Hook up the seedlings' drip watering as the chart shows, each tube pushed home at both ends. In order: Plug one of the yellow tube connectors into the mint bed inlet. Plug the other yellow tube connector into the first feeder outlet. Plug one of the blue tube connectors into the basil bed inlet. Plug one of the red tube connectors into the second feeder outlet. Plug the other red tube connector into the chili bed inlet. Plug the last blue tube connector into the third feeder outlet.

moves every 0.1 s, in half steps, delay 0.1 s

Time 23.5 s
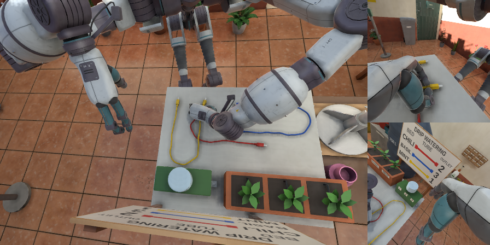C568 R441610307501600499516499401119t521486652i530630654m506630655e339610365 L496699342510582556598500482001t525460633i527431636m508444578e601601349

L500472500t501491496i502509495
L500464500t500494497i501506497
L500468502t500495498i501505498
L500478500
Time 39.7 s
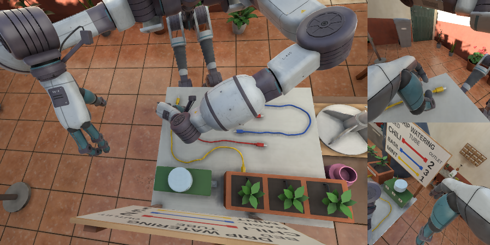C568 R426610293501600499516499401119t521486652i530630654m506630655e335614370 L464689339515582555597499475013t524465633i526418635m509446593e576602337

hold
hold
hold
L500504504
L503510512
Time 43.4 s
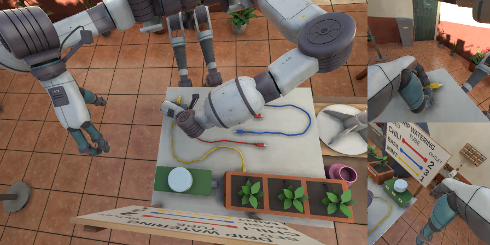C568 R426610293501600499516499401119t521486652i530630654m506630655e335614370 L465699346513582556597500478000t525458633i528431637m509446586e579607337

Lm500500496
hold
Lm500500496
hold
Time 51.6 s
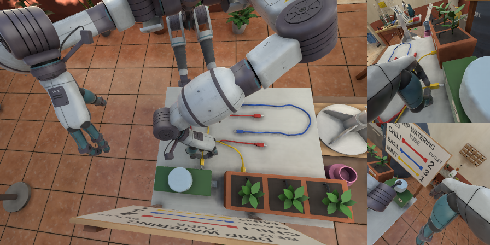C568 R426610293501600499516499401119t521486652i530630654m506630655e335614370 L494689280497596471401494489000t522457634i527434636m509444578e561592336

L501500494
L501500494
L501500494
L499500492
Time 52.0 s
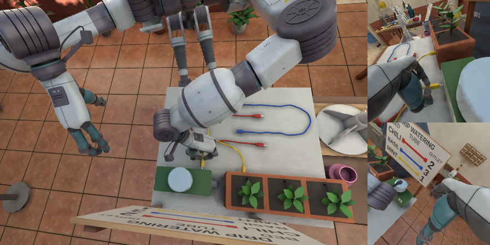C568 R426610293501600499516499401119t521486652i530630654m506630655e335614370 L495689279497596471401494489000t522457634i527434636m509444578e561592336

L499500492
L499500492
hold
Lt503492497i501507496
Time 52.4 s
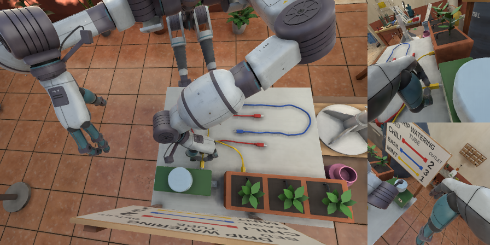C568 R426610293501600499516499401119t521486652i530630654m506630655e335614370 L494689277497596471401494489000t522457634i527434636m509444578e560592336

Lt504492496i502508495
Lt504491496i502509495
Lt504488494i503511493m500500501
L499500492t504482490i503517489m500500502
L499502488t505478488i503521486m500500501
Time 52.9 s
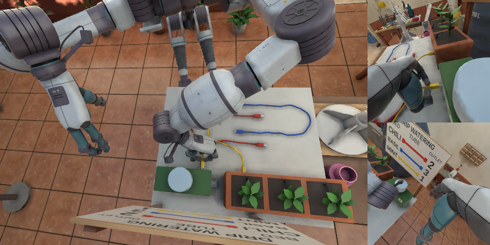C568 R426610293501600499516499401119t521486652i530630654m506630655e335614370 L494689277497596471401494489000t522456634i529434636m509444578e560592336

L495502485
L495502487
L497502486m500500499
L498504484
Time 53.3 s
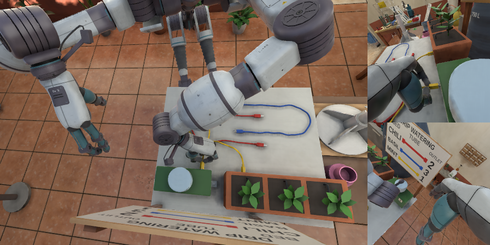C568 R426610293501600499516499401119t521486652i530630654m506630655e335614370 L494689276497596471401494489000t520454633i528434636m509444579e559593336

L498504482
L498502482
hold
hold
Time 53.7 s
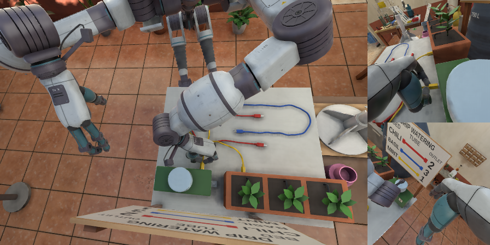C568 R426610293501600499516499401119t521486652i530630654m506630655e335614370 L494689275497595470401494489000t519454632i528434636m509444579e559593335

L498504484
hold
hold
hold
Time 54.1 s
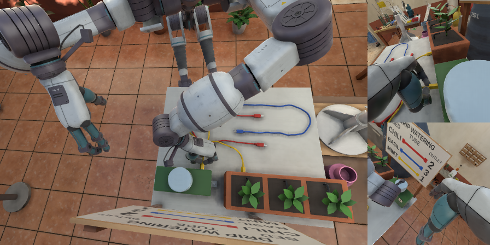C568 R426610293501600499516499401119t521486652i530630654m506630655e335614370 L494689274497595470401494489000t519454632i528434636m509444579e559593335

L497502492
L495500493
hold
L495502489
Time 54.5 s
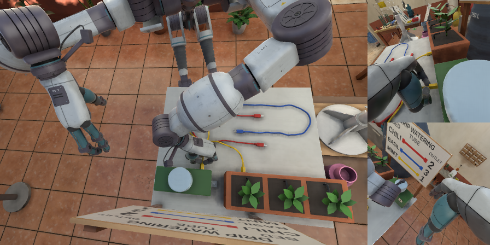C568 R426610293501600499516499401119t521486652i530630654m506630655e335614370 L494689274497595470401494488000t520454632i528434636m509444579e559593335

L497504486
L496504483
L496504482
hold
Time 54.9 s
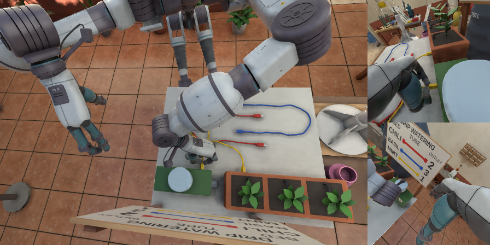C568 R426610293501600499516499401119t521486652i530630654m506630655e335614370 L494689274497595470401494488000t520454632i527434636m509444579e558594335

hold
L499504488
L499502494
L500502500
L500500504
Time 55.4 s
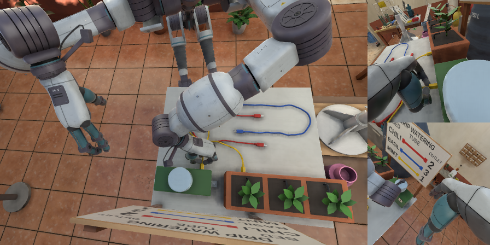C568 R426610293501600499516499401119t521486652i530630654m506630655e335614370 L494689274497595470401494488000t520454632i528434636m509444579e559593335

L500500504
hold
hold
L500500500t506482490i504518487m500500501
L500500498t505493496i502505494m500501506
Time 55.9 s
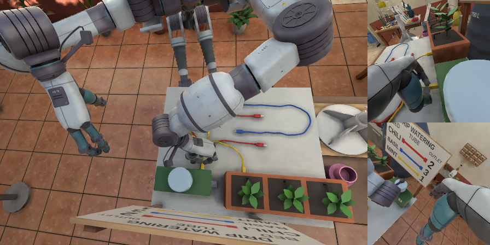C568 R426610293501600499516499401119t521486652i530630654m506630655e335614370 L494689275497596471401494489000t520454633i528434636m509444579e559593335

Lt504506500i499490498m500499509
L500498500t503511502i498484499m500501512
L500494504t503513503i497484500m500501509
L501486510t503511503i498491501
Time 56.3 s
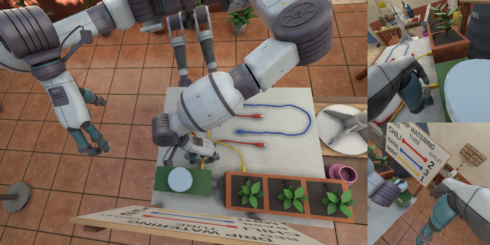C568 R426610293501600499516499401119t521486652i530630654m506630655e335614370 L494688275497596471401494489006t522460633i527423635m509445589e559593335

L502470520500502500500t502505500e507470511
L505454535498506498500t500500499i500501501
L511444551496516498500t499498499i500501500
L520448562496526500500
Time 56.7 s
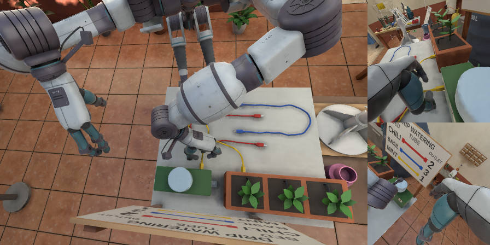C568 R426610292501600499516499401119t521486652i530630654m506630655e335614370 L494682280497595470400494492015t524467634i526418636m509446593e561588337

L529464551494534499500
L535482534494538499500t500499500e580492526
L538496520494538499500e590520521
L541502514494538501500
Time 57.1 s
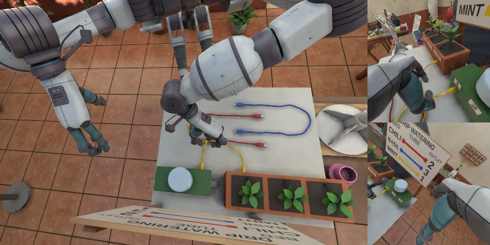C568 R426610293501600499516499401119t521486652i530630654m506630655e335614370 L500675289490594467402495517013t524466634i526418635m509446593e574580344

L541502512494538501500
L541498514492538501500
L541498516492538501500
L541500514492538501500
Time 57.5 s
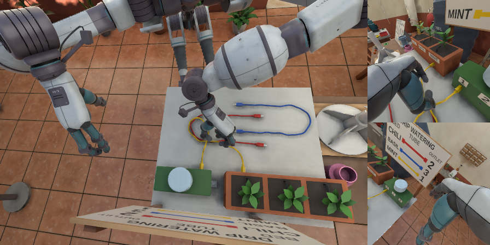C568 R426610293501600499516499401119t521486652i530630654m506630655e335614370 L508675292480592467410496543013t524465634i526418635m509446593e592582350

L541502512494538503500
L541502512494538503500e607542557
L541500514493538505500e608552563
L543502514493538505500
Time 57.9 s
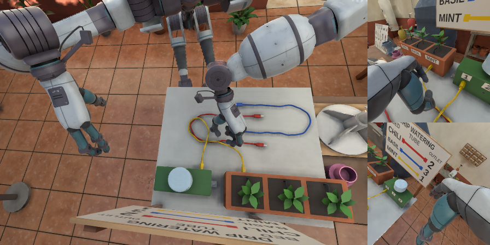C568 R426610293501600499516499401119t521486652i530630654m506630655e335614370 L515675295470591470425497566013t524465634i526418635m509446593e611585360

L543500512493538505500
L541502512493538505500
L541502512495540506500
L543502510495540506500e584558589
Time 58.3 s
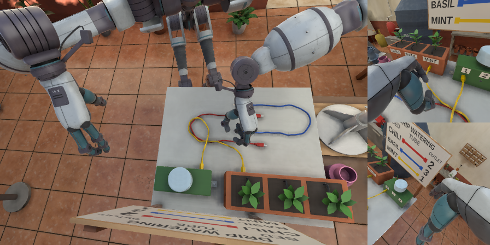C568 R426610293501600499516499401119t521486652i530630654m506630655e335614370 L523675298460588476446498584013t524465634i526418635m509446593e630593375

L543500510495538508500e578558590
L543502512495538508500
L543506512497538508500
L543512512497538508500e543534575
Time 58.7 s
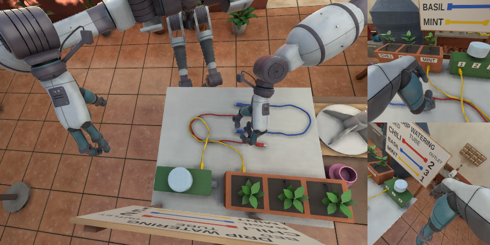C568 R426610293501600499516499401119t521486652i530630654m506630655e335614370 L531676301451586486471499596013t524465634i526418635m509446593e644602392

L547528513499538508500e541544570
L549542513499538508500e532538559
L549550511499534508500e524530547
L543552508499526508500e517534534
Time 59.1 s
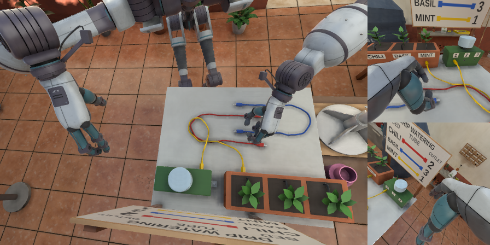C568 R426610293501600499516499401119t521486652i530630654m506630655e335614370 L540682305445584499498500600013t524465634i526418635m509446593e652609406

L529542507499518506500
L520530504500512504500
L508512501
hold
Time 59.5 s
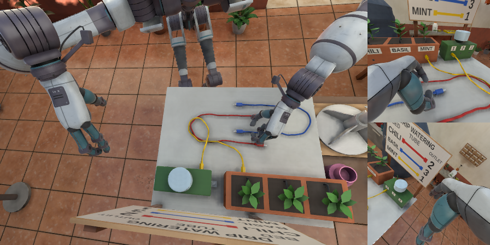C568 R426610293501600499516499401119t521486652i530630654m506630655e335614370 L545689306443582505511501599013t524465634i526418635m509446593e654614411

L500500500
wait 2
L496504502
L488508503
L478518504
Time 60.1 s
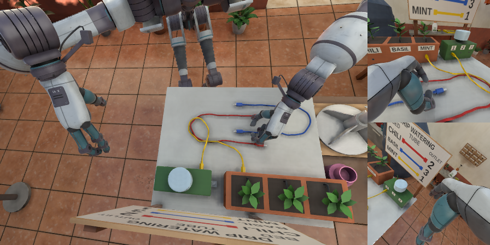C568 R426610293501600499516499401119t521486652i530630654m506630655e335614370 L545690307443582506511501599013t524465634i526418635m509446593e654615411

L471524505500498500500
L473532505
L480532504
L488530501
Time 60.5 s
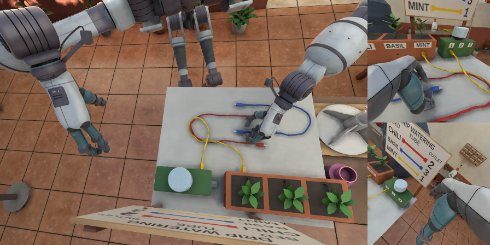C568 R426610293501600499516499401119t521486652i530630654m506630655e335614370 L540694308443582505510500600013t524465634i526418635m509446593e653617407

L494524499
L498516500
L498510502
L500506500
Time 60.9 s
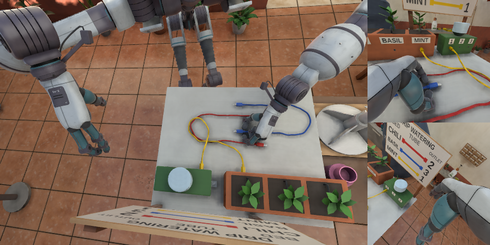C568 R426610293501600499516499401119t521486652i530630654m506630655e335614370 L539699308443582505510500600013t524465633i526418635m509446593e653620405

hold
hold
hold
hold
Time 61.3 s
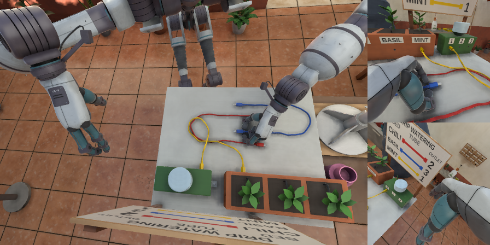C568 R426610293501600499516499401119t521486652i530630654m506630655e335614370 L539700308443582505510500600013t525465633i526418635m509446593e653620405

L500502500t499500500i500502500
Lt500496500i501505500e498496498
hold
Li501505500
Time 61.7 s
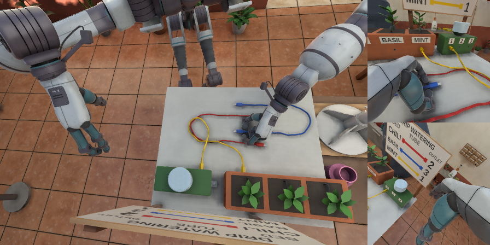C568 R426610293501600499516499401119t521486652i530630654m506630655e335614370 L539700308443582505510500600010t525464633i526421635m509446593e653619405

Lt499498500i500505500
Li500505500
Lt499498500i500505500
Lt499497500i500505500
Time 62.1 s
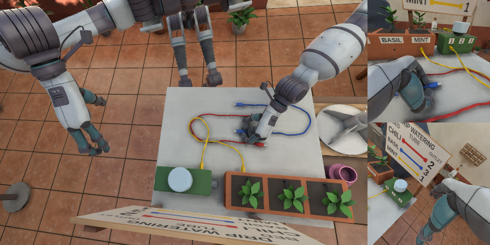C568 R426610293501600499516499401119t521486652i530630654m506630655e335614370 L539700308443582505510500600005t525461633i527426635m509446593e653619405

Lt499496500i500505500
Lt499496500i500505500
Lt499499500i500500499
L500502500t500496499i501504498m500500499
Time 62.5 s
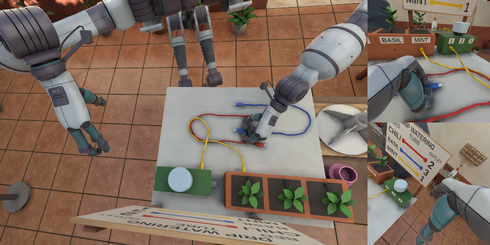C568 R426610293501600499516499401119t521486652i530630654m506630655e335614370 L539700308443582505510500600000t525459633i527431636m509446593e653619405

Lt500492497i501508496m500500496
Lt501489496i502511495
L500496500m500500496
L500486500i502511494m500500496
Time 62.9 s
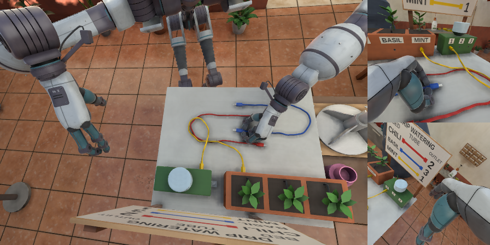C568 R426610293501600499516499401119t521486652i530630654m506630655e335614370 L539699308443582505510500600000t525458633i527431636m509446589e653619405

L498472500t501491496i502510495m500500496
L498464500t500494497i501507496m500500496
L500466500t500495498i501506497m500500496
L500478500m500500496
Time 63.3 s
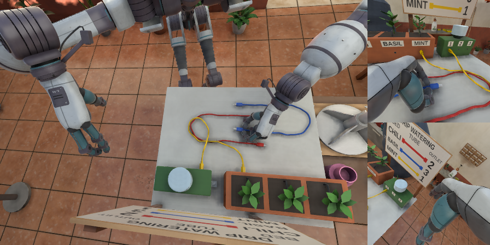C568 R426610293501600499516499401119t521486652i530630654m506630655e335614370 L538695308443582505510501600000t524458634i527431637m509446585e653618406

L500490500m500500496
L500496500m500499497
hold
hold
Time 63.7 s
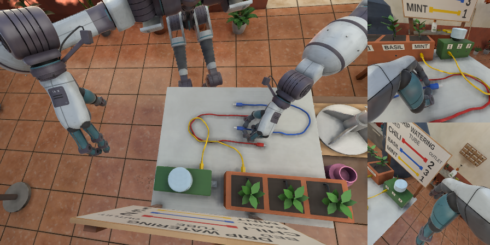C568 R426610293501600499516499401119t521486652i530630654m506630655e335614370 L538692308443582505510501600000t524458634i527431637m509445580e653616407

L504496496500496500500
L509492491500490500500
L517484486502480498500e503500508
L524476480502472498500e501502508
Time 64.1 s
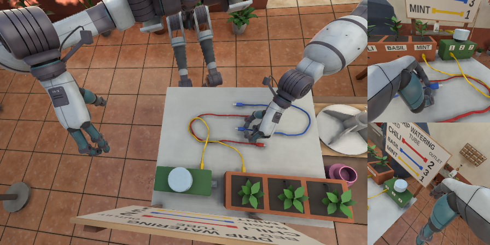C568 R426610293501600499516499401119t521486652i530630654m506630655e335614370 L540691307442582503505500600000t524458634i527431637m509445579e653617407

L529470475500466498500i501506496m500499499e501504508
L531474473500462496500t501493497i502507496e504502504
Re500500500 L529478473502460496500t501492496i502508495
L524486476504460496500t501491496i502509495
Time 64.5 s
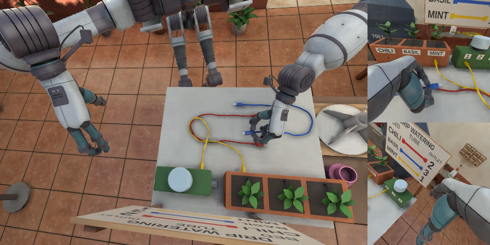C568 R426611293501600499516499401119t521486652i530630654m506630655e335614370 L546686301445583490480499598000t524458634i527431637m509444579e654617409

L522486476502460498500t501490495i501510494
L522498484502460498500t501489495i502511493
L520500482502460496500
L516502483502460496500
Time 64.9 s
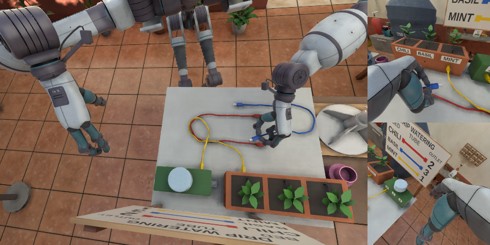C568 R426610293501600499516499401119t521486652i530630654m506630655e335613370 L551683296450584477454497589000t524458634i527431637m509444578e653617406

L514504483504460496500
L516504483504460498500
L516504481504462498500
L516504483504460498500e477492451
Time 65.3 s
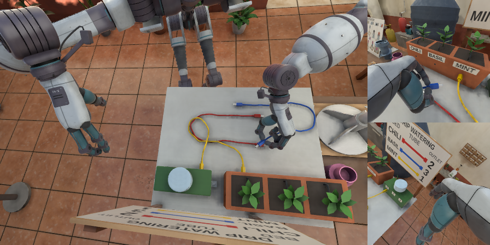C568 R426610293501600499516499401119t521486652i530630654m506630655e335613370 L555684291461585465429496570000t524458634i528431637m509444578e649618397

L516504483504460498500e473488449
L514504483504460498500
L516504481504460498500
L516506481506460499500
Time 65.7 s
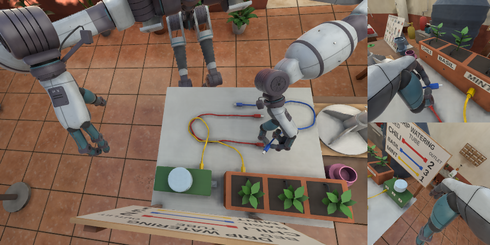C568 R426610293500600499516499401119t521486652i530630654m506630655e335613370 L559684288470586458414495550000t524458634i528431637m509444578e645616390

L514506481506460499500
L514506481506460499500
L512510475504460498500e459498444
L511512467504462498500e457498444
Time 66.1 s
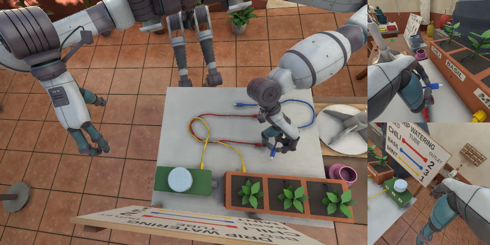C568 R426610293500600499516499401119t521486652i530630654m506630655e335613370 L563685284483587454403493524000t524458634i528431637m509444578e639616380

L504518460504470500500e455502445
L498518460504480500500
L497516470502488500500
L498510482502494498500t502492496i501508495
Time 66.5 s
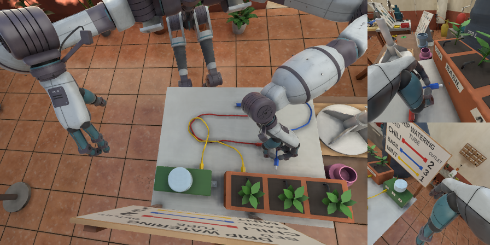C568 R426610293501600499516499401119t521486652i530630654m506630655e335613370 L564688276491588453400493505000t524458634i528431637m509444578e631617370

L499506492t502495498i500506497
L498502498500498500500
L500500500
hold
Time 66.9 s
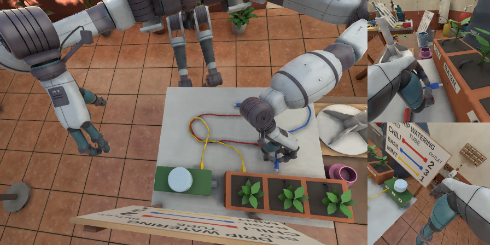C568 R426610293501600499516499401119t521486652i530630654m506630655e335613370 L564689275493588453400493503000t525458634i527431637m509444578e629618367

hold
L496500496
L495498491498498500500
L495498485
L497500486
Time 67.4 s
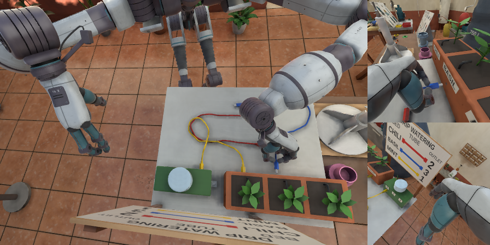C568 R426610293501600499516499401119t521486652i530630654m506630655e335613370 L563689274493588453400493502000t525458634i527431637m509444578e628618366

L499500488
L501500492
L501500494
L499500494
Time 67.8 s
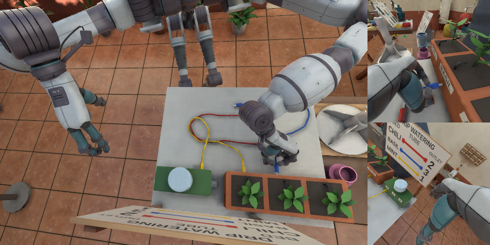C568 R426610293501600499516499401119t521486652i530630654m506630655e335613370 L563689271493588452400493502000t525458634i527431637m509444578e627618365

L499500492
L499500492
Li501506496
Lt501493497i501507496
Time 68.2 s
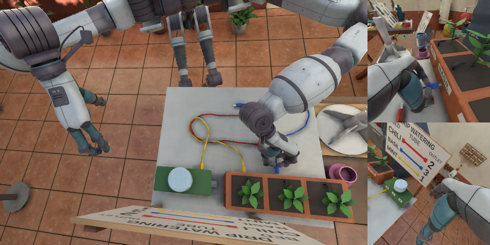C568 R426610293501600499516499401119t521486652i530630654m506630655e335613370 L563689270493588452400493502000t524458634i527431637m509444578e626618365

hold
Lt502491496i502508495
L500500496t502489495i502511494m500501501
L499500492t503482491i504517489
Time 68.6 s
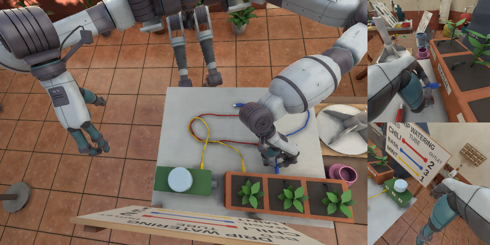C568 R426610293501600499516499401119t521486652i530630654m506630655e335613370 L563689270493588452400493502000t524458634i527431636m509444578e626618365

L499500488t503478488i505521486
L497502486
L497502486
L498502484t504478488i505521486m500499499
